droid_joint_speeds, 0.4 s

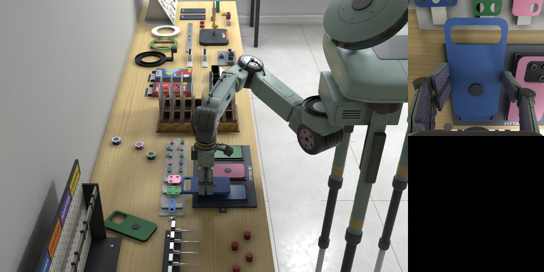R joints 58 103 -80 128 105 -90 71, 592 50 62, 1 0 -100, 0 -100 0, 78. Torso joints 617. Base. Camera 591 1365 1120, 0 -83 -55, -100 0 -1

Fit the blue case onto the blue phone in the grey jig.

[0.13, 0.01, 0.07, 0.34, 0.05, 0.05, 0.21, 0.43, 0.002, 0.000, 0.000, 0.000]
